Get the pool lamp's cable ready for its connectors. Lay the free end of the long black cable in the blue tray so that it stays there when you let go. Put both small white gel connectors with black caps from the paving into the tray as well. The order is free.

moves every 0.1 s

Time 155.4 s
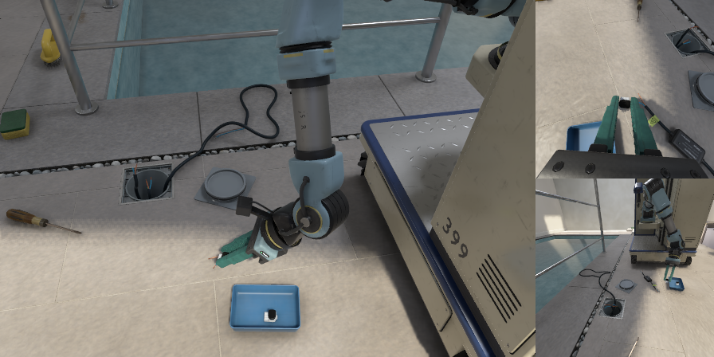C545 R479672361433573515522499598019e518548399

R541500470500491499500e503502481
R542500470500491499500e503504481
R542501470499492499500
R541506471499492499500
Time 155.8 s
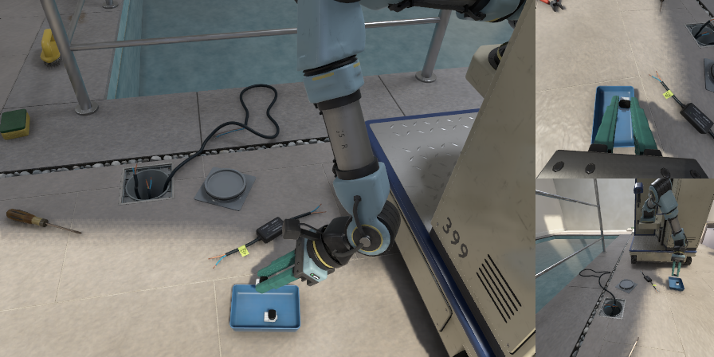C545 R497672348433574506509500600019e519549390

R537513474500492500500
R525525483500495500500
R511534492e495541496
R503530497e492540509
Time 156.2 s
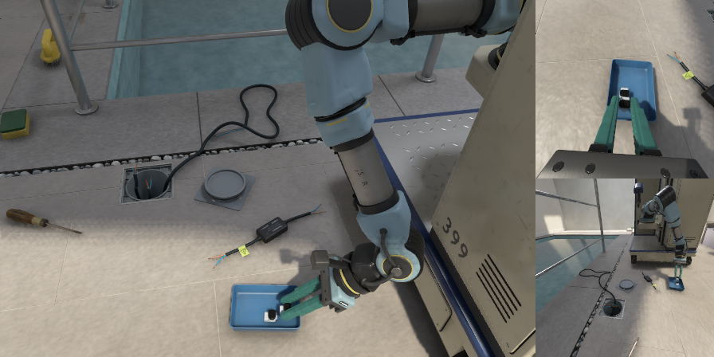C545 R506684341433574502503500600019e519561382

R501521500500500500510e495529508
R500510500500500500509e499513501
Re500503500
hold
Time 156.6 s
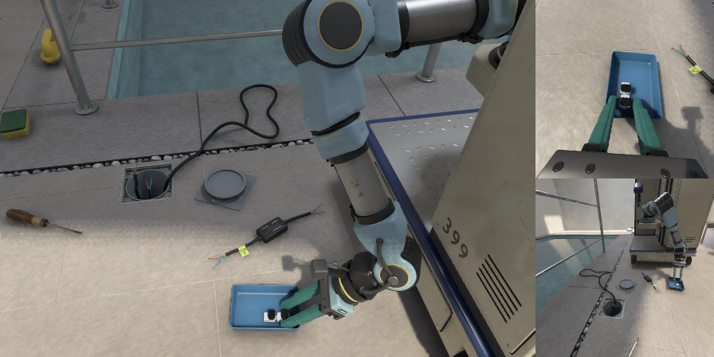C545 R506688341433574502503500600028e518568384

R500500501
hold
R500500500
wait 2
R499482503
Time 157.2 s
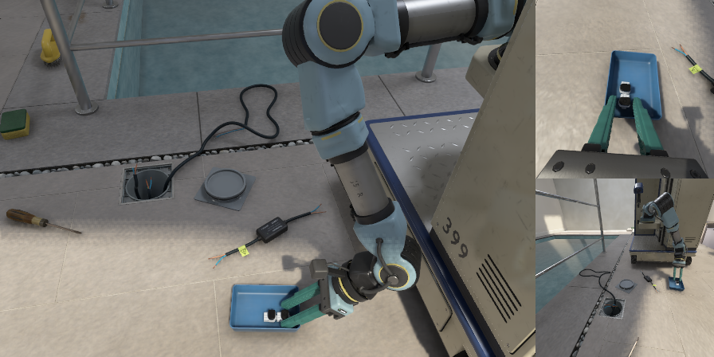C545 R506688341433574502503500600028e518568384

R498465509500501500504
R496459525500507499500e498463524
R494461542499514498500e497464537
R492467553499517498500e498466543
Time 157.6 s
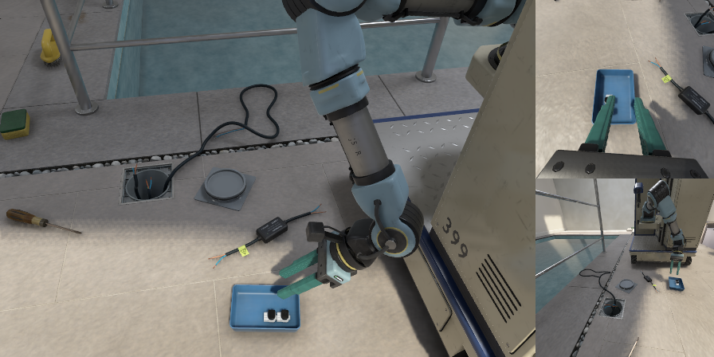C545 R505672352435575509513500599032e518553394

R491474558500517498500e501469542
R491481562500517498500e503474543
R490485563500518498500e504479544
R490490564500519499500e505484543
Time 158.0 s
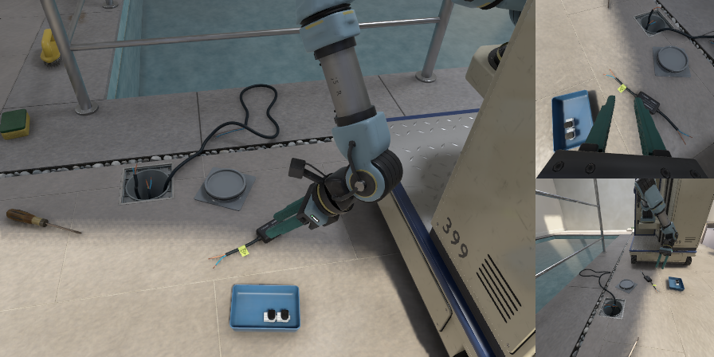C545 R500663379442578524539500592032e519541414

R490494564500519499500e506488542
R490497565500518500500e507490541
R490497564500518500500e509491540
R490498564500518500500e511492538
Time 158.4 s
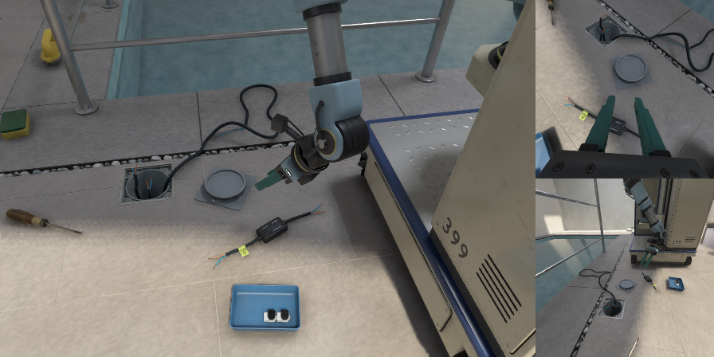C545 R496661407451578539563500578032e522536432

R490498564500518500500e513491538
R491498564499519500500e513495534
R491498563499519500500e514494533
R491498563500518500500e514496530
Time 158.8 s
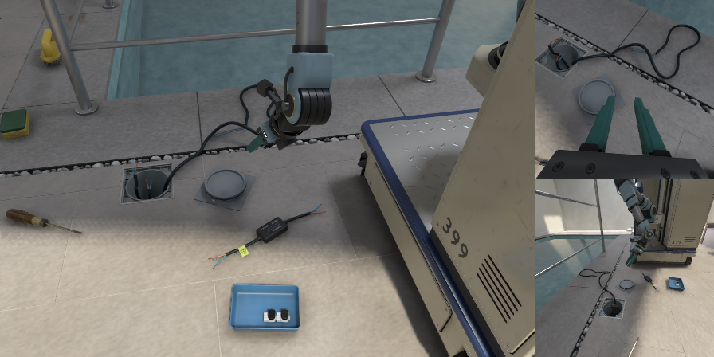C545 R492660436464579550582501557032e528533448

R491498563500518499500e513498527
R491498563500518499500e512500525
R491498563500518500500e512503525
R491499562499518500500e511506524
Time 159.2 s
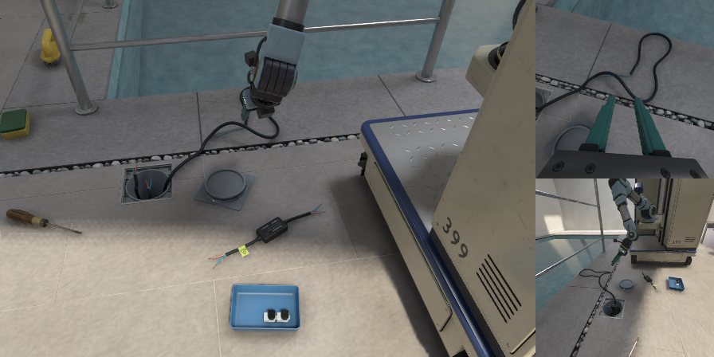C545 R487660464480579558595500532032e534532460

R492500562499518500500e509509522
R492507560500518500500e505518521
R493516557500519500500e500529519
R497532545501516500500e494541514
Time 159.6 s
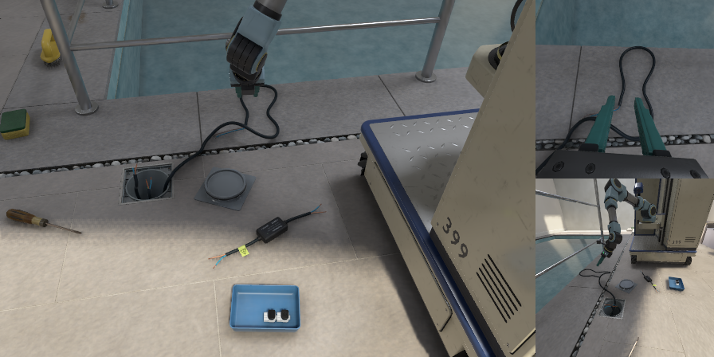C545 R484664490498580560600500504032e537540469

R499543530502511500500e490547507
R500541517502506501500e491540502
R501531509501504501500e493529499
R500516503e496518500
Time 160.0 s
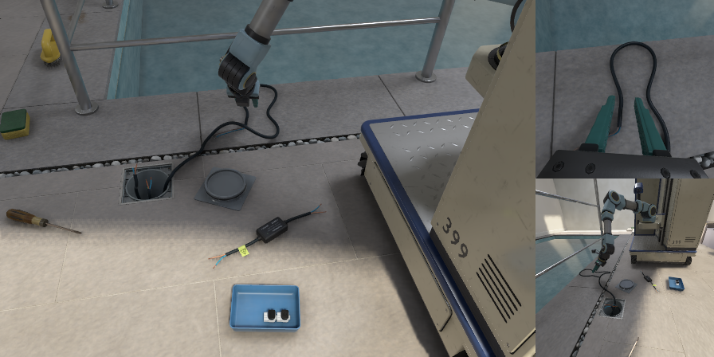C545 R484680500506579561600500491032e533557471

R500505500
hold
R500499500
R500499500500500500496
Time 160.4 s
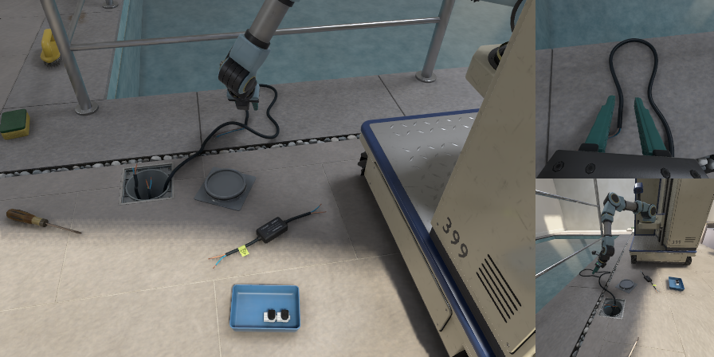C545 R484682500505579561600500491032e533559471

R499501500
R498503500
R498504500500499500500
R498505500
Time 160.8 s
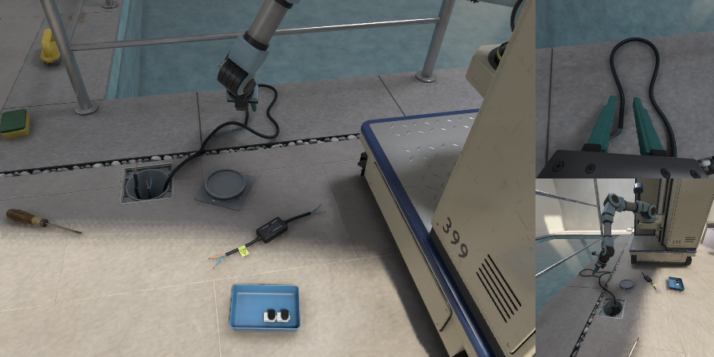C545 R483683500505579561600500491028e533560471

R499505500
R499505501500499500500
R499504501
R500504500
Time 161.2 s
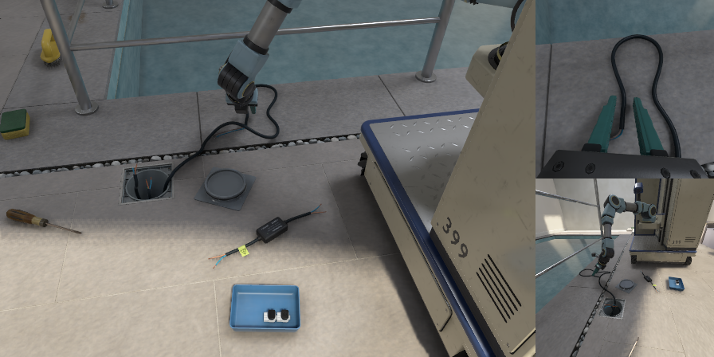C545 R483685500505579561600500493028e532562471

R500504500
R500504500
R500505500
R500505500
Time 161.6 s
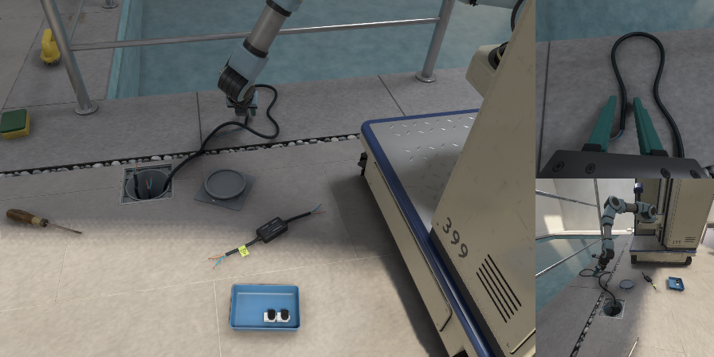C545 R483688501505579561600500493028e532564470

R500504500
R500504500
R500504500
R500504500
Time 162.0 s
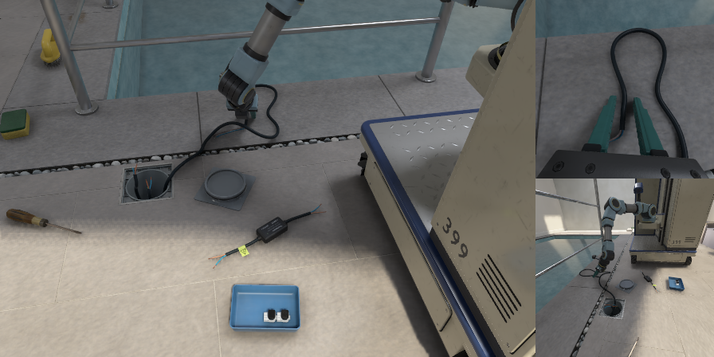C545 R483690500505579561600500493028e531566470

R500505500
R500499500
hold
hold
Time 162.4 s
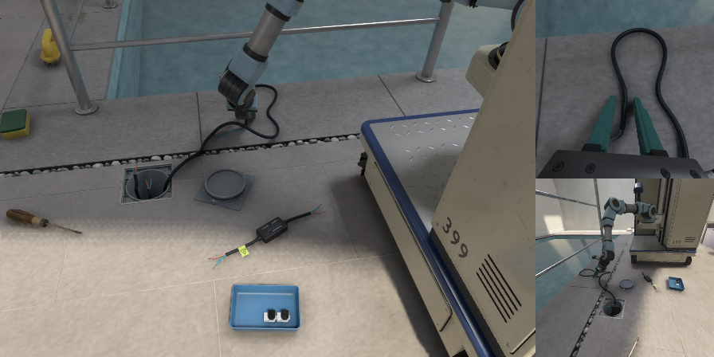C545 R483690500505579561600500493028e531566470

hold
hold
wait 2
R500498500500500500472
hold
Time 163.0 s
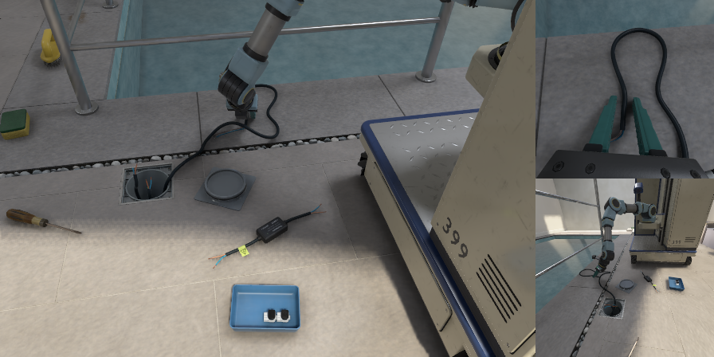C545 R483690501505579561600500493022e531566470

hold
hold
hold
R500499500
R500498500
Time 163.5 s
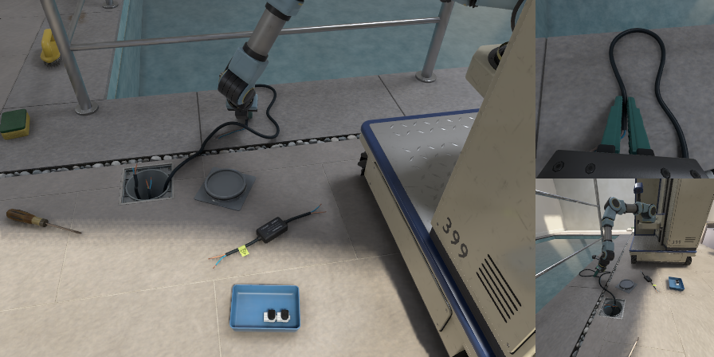C545 R483690501505579561600500493008e531566470

R500490500
R500481500
R500472500
R501469500e506475503
